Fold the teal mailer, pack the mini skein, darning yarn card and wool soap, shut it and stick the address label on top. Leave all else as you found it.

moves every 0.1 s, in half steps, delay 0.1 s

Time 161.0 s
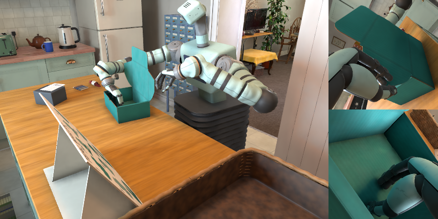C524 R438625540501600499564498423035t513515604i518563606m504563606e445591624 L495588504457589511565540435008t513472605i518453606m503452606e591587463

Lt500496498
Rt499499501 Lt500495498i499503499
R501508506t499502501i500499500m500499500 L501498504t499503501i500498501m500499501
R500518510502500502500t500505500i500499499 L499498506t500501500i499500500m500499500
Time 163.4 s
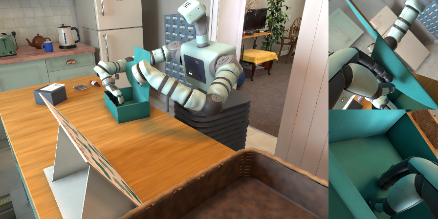C524 R439625541501600499565499424023t514523604i518558605m503561605e445591625 L471588523491586550524551417003t513469605i517455604m503450606e542594470

Rt499493501i499503501 L510504520503510495500i501497502
Rt499492501i499504500m501502501 L481496475497488505500i501496502
Rt499491501i500505500 L470492451494476509500
Rt499489502i500505501 L473492444493472507500
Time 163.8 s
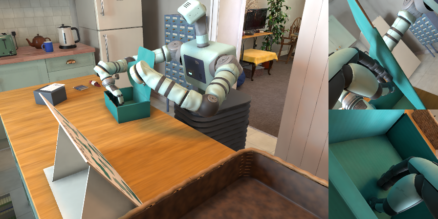C524 R439625541501600499565499424024t513523603i517558605m503561605e445592625 L473589526497586552519551416003t513469605i518453606m503453606e540594471

Rt499488502i500505501 L484494440491470508500i500499500
Rt499487502i500506502m500503502 L495498442489470508500
Rt499486502 L494500446491474508500
Rt499485502 L484500450493480505500i500501500
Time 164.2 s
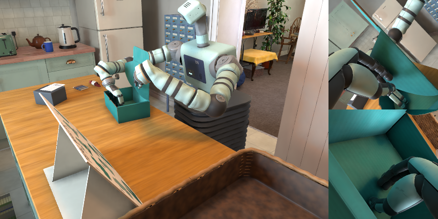C524 R439625541500600499565499424024t514523603i517559605m504561605e445591625 L469588513481588544534548419004t513469605i518451606m503453606e547593468

Rt499486501i500507501 L470498461496486503500i500502499
Rt499487501i500508501m500503501 L462498473
Rt499488501 L471498485498498500500
Ri501508501m500503501
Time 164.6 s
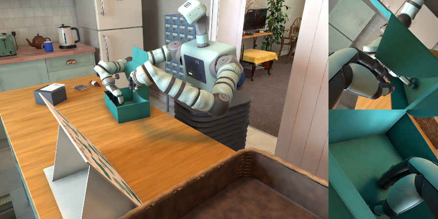C524 R439625541500600500565500424031t513516605i517559605m504561605e445591625 L464588504474588539541547422003t513469605i518453605m503453606e547592468

Rt499491500i501508500m500503501
Rt499493500
Rt499496500
Rt499498500
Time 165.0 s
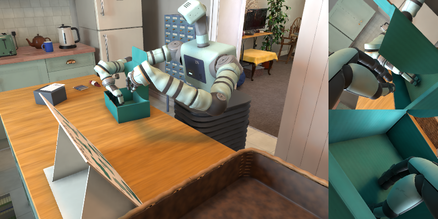C524 R439625541500600500565500424039t513510605i518563605m504562605e445591625 L463588503474589538542546422003t513469605i518453605m503453606e546591468

Rt499500500i500504501 L496500501
Rt499502500 L494500499
Rt499503500i500502501
Rt499504500
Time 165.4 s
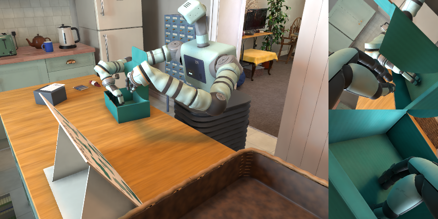C524 R439625541500600500565500424040t512510605i518565605m504562605e445591625 L462588503474589538542546422003t513469605i518453605m503453606e546591468

Rt500505500i500501501
Rt500506500i500500501m499502501
R498516502t500507500i500499501 L496502503498502498500t500503500i500497500m500497500
R498492502t500509500 L487510517489508494500t500509500i500491500m500491500
R498464502i500498500 L475516531480512490500t500513500i500487500m500487500
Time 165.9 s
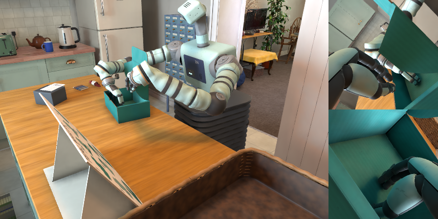C524 R439625541500600499565499424039t512512605i518565606m503563606e445591625 L462588503474589538541545421003t513469605i518453605m503453606e545591468

R500424502t500503500i500497500m500499500 L471516538475516488500i500489500
R503402507t500499500i500497499m501498499 L474516544473516489500
R505402515498502500500 L476518545471516489500
R504416524494504501500 L476520543471516489500
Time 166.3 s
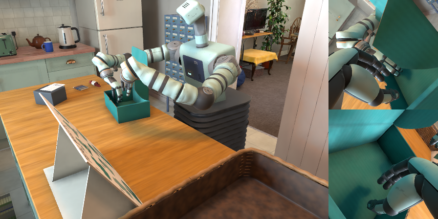C524 R438611541500600500565500424032t512519605i518562606m503563606e443583625 L455593510486596524535528411028t513481605i518441605m503440606e534586473

R503442546488514500500 L473524540473516487500
R505466570482524499500 L472528536475516488500
R506476584478528502500 L480536532480512492500
R509478588478528502500 L488548525487508494500
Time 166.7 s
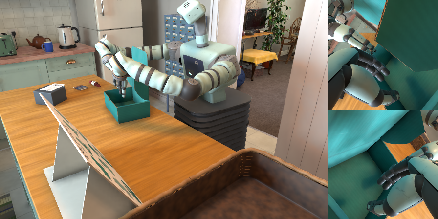C524 R439598550499600491556494418032t512517605i518561605m504562605e442579639 L450599517497600506525506403029t513482605i518440605m503440606e522580481

R510480586480528500500 L496568511
R510482584480528500500 L502582502
R508482584478528500500 L504576497
R506480586478528500500 L502562500
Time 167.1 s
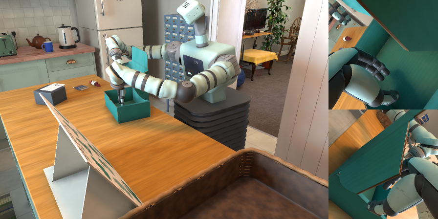C524 R440593569493597476537480409032t512517605i518561605m504562605e447581666 L448614520500600500521500402029t513482605i518440605m503440606e520587485

R508480586478528500500 L502544502
R509482580480526502500 L504528501
R508486562486520501500e567466575 L504520499
R506492542490514500500e549470546 L504518497m500499500
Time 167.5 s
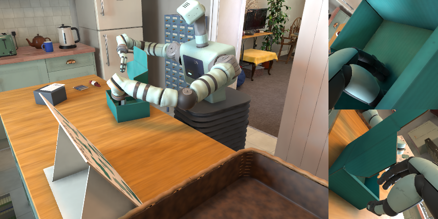C524 R441589587485591462518464408032t512517605i518561605m504562605e462576692 L448625521500600500521500402029t513482605i518440605m503440605e521593486

R502496520 L504520497
R498498502500502500500 L501520496
R497500496
hold
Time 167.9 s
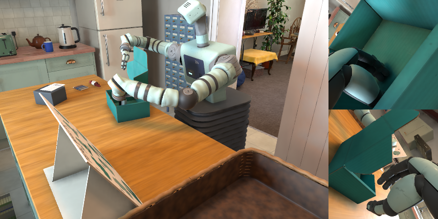C524 R441588593482589458512460409032t512517605i518561605m504562605e469572698 L448625521499600500521500402030t512482604i518440605m503440605e520593486

R504498499500498500500t501504500i500496500m500497500 Li499499500m500498500
R513498502500492498500t501506500i500494500m500495500 Li499499501
R521500504499484496500 Lt502499500
R525500503499480496500t500506500i500494500m500495500 Lm500498501
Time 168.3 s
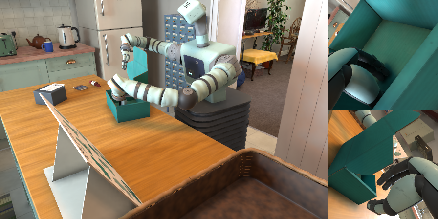C524 R443588593484589458515460409027t513520605i518558606m504560605e469573698 L448625521500600499521500402030t512482604i518440605m503440605e520593486

R528498497499482496500t500505500i500494500m500495500 Lm500500501
R537498471499490496500t500505500i500494500m500495500
R535500447500496498500t500506500i500494500m500495500 Lt502499501
R499500441499494496500t500506500m500495500 Li500498501
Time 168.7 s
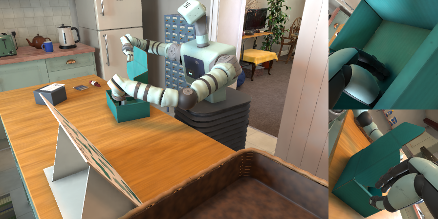C524 R450588591492589456524459412014t513526605i518552606m504554605e468577697 L448625521500600500521500402030t512483604i518441605m503439605e520594486

R464502442499488492500m500495500 Lt503498501i500497501
R455504435497484486500t500506498i500495498m500498499 Lm500501500
R464502427499480484500t500501500i500499500m500498500
R488496425499476484500
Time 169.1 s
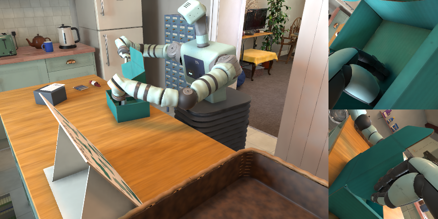C524 R446589579501589455529456415003t513532605i518547605m504547605e456584683 L448625521500600500521500402030t512482605i518440606m503439605e520593486

R515492428499474484500m499500501
R533492439501472485500t500499500m499502501 Li499496501
R543494449501470485500 Lt503498500
R550498462500470488500
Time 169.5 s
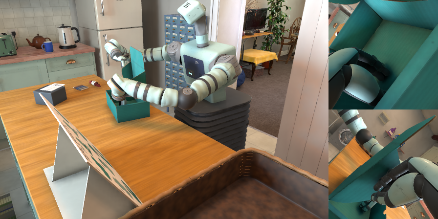C524 R448589564522588457540452422002t513532605i518547606m503546605e447589663 L448625521500600500521500402030t513482605i518440606m503439605e520593486

R554502475500472490500i500503500 Li498496500
R558506485502474489500
R547506491502480491500i500505501
R502500498502500498500 Lt503500499
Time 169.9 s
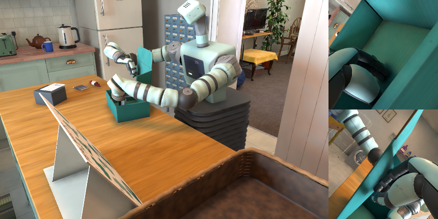C524 R460589559538585464552448432002t513531605i517544604m503547605e445592653 L448625521500600500521500402029t513481605i517439605m503439605e520593486

R456494506499518506500i501505502
R439492514498526511500i501504501 Li500499501
R441494521498528513500
R449496532498530513500 Lt501495500i501502500m500501500
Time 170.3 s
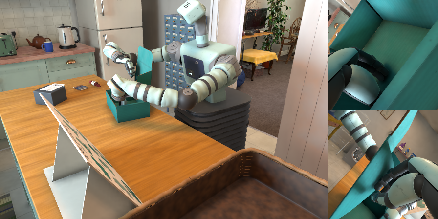C524 R455589560533586461547450428004t513531605i518549606m503547605e445591656 L448625521499600501521501402030t513482604i517438605m503440605e520594486

R456498535500528512500i500500501e515482556 Lt500489498i501506499m500503499
R454500527500522510500i500499500 Lt500483497i500510498m500505499
R452500515500516508500i500497500 Lt500484497i500510498
R453500499501510504500 Lt500491498m500502500
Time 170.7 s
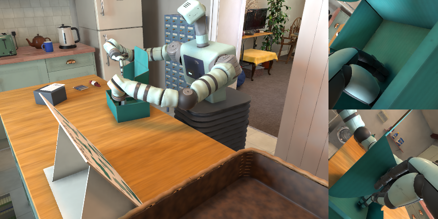C524 R443589566516588455536452420004t513531605i518550606m503547605e448588666 L448625521499600501521501402023t514476603i517440605m503443604e520594486

R461498487 Lt499512502i501498501m500495501
R479498486 Lt499515503i501497502m500493502
Lt499513503i501496502m500492502
Lt499511502m500493502
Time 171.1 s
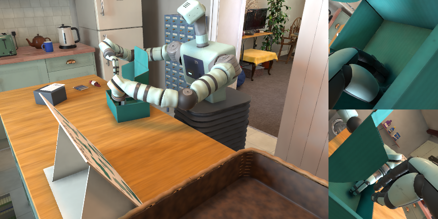C524 R435589566513588455533453418003t513531605i518547606m503547605e447588664 L448625521499600502521502402019t513473602i517440604m504443604e521594486

Lt499510502m500494501
Lt499510502
Lt500510502i501498501m500495501
R500498498 Lt500510501
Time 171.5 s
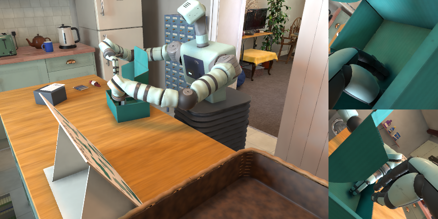C524 R435589566513588455533453418003t513531605i518547606m503547605e447588664 L448625521499600501522501402026t513478604i517440605m504438605e520594486

Lt500510501m500498501
Lt500510501
Lm500499501
hold
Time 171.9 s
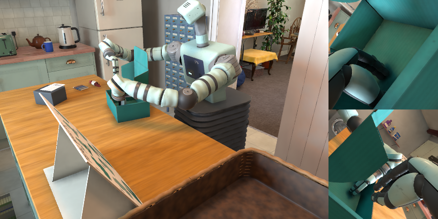C524 R435589566513588455533453418003t513531605i518547606m503547605e447588664 L448625521499600500522500402032t513483604i518440605m504437605e520593486

R502498498 Li501497501m500500501
R501486496501508494500t500494500i499506500m500505500
R502468491503518485500t500489500i499511500m500511500 Lt500505501m499501501
R506458489504524481500t500487500i500513500m500513500 Lt500504501
R506454489504526479500 Lt500503501
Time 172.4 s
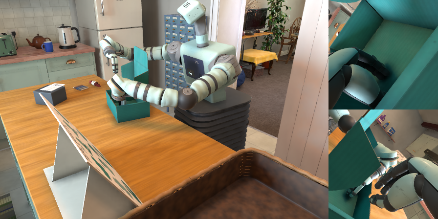C524 R435584565515588455522452415016t513525605i517554606m503554605e447586665 L448625521499600500521500402034t512485605i518440606m504437606e520593486

R506452487504528479500 Lt500502501i501497501m500501501
R504454487504528479500 Lm500502500
R506454487504528479500 Lt501501500
R506454487504528479500 Lt501500500
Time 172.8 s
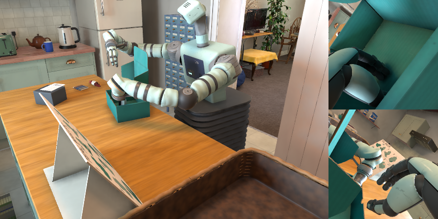C524 R436574563520587454496454411030t513518605i518561606m503561605e447577667 L448625521499600500521500402034t512485605i518439606m503438606e520593486

R508456488504528477500 Li500499500m500502500
R512458490504528477500 Lt501499500
R515460491504528479500
R519462490506528478500 Lt501499500
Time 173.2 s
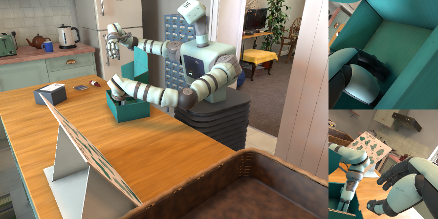C524 R439565561524584452469460414030t513518605i518561606m503561605e447568667 L448625521499600500521500402033t512485605i518438606m503439606e520593486

R520464490504528479500 Lt501498500i500500499m501501500
R524468489504528479500 Li499501499m501501499
R529470490504528477500 Lt502497499
R531472490504528477500
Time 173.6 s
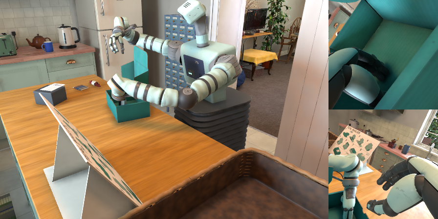C524 R444557559528582450446470422030t513518605i518561606m503561605e449558668 L448625521500600500521500402033t512484605i518438605m504440605e520593486

R535474491504528479500 Lt502497500i500502500
R537476493506528478500 Lt502496500
R540478494506528477500 Li500503500m499499500
R542480494504528477500
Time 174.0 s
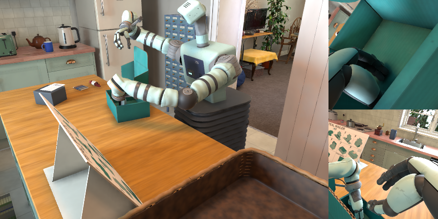C524 R452552558530579446426483435030t513518605i518561606m503561605e451550666 L448625521500600500521500402033t512484604i518437605m504440605e520593486

R544480494504528479500 Lt503495500i499504500
R543480492504528479500 Li499504501
R541490488504524479500 Li499505501
R535502483505518483500 Lt503494500
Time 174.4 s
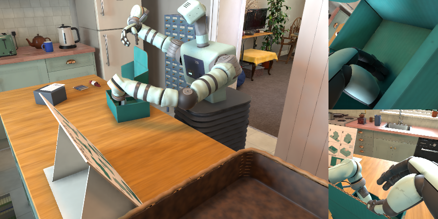C524 R461548557531575442413498452030t513518605i518561606m503561605e453542663 L448625521500600500521500402033t512484604i518438605m503439605e520593486

R528516476504510487500 Li500505500
R520532468502504491500 Lt502495500
R516538466
R514536469502500498500
